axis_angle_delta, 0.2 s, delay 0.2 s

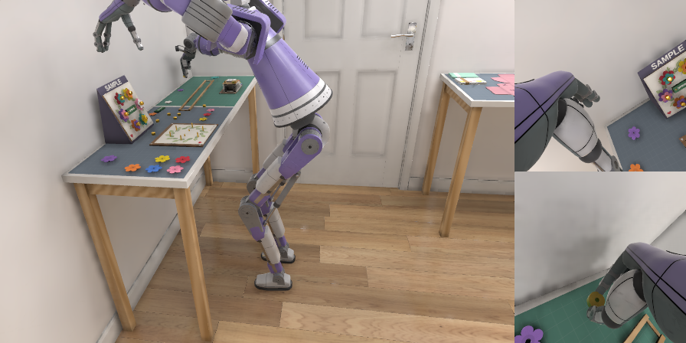R 580 -598 870, 8 6 -99, 58 -81 0, 9, tips 16 29 124, 16 63 126, 7 45 62, -10 42 56. L 398 325 1180, 0 0 -100, -100 0 0, 96, tips 15 12 123, 21 -106 124, 4 -106 125, -13 -107 122. Base. Camera -210 1368 1346, 17 -86 -48, -98 -17 -5

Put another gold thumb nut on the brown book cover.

right position: -6.2 -5.2 1.3; rotation: 0.01 -0.01 1.00 18.4; gripper: 0.0; thumb: 0.1 1.2 -0.3; index: 0.2 -1.1 -0.3; middle: 0.0 0.0 0.0; ring: 0.0 0.0 0.0
left position: 0.0 0.0 0.0
base: 0.0 0.0 0.0
